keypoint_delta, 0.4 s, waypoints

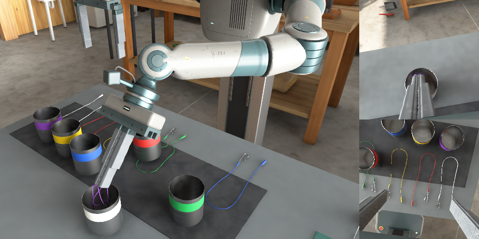R -216 305 851, 0 100 0, -81 0 59, 128. L -151 438 455, -40 76 -50, -79 0 62, 0. Camera 555, 0 54 84, 100 0 0

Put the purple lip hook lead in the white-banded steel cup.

R500500500 L489524485
